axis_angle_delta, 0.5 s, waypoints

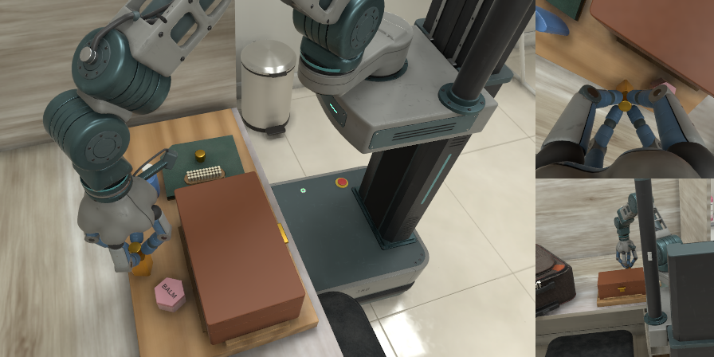R 593 294 105, 0 0 -100, 21 98 0, 17, tips 0 -18 157, 18 0 157, 0 18 158, -18 0 157. Base. Camera 503 662 698, -21 -59 -78, -96 27 5

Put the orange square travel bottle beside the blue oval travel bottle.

position: 0.0 -0.9 3.7; gripper: 0.1; thumb: 0.0 0.7 -0.4; index: -1.3 0.0 -0.7; middle: 0.0 -1.2 -0.7; ring: 1.3 0.0 -0.7
base: 0.0 0.0 0.0
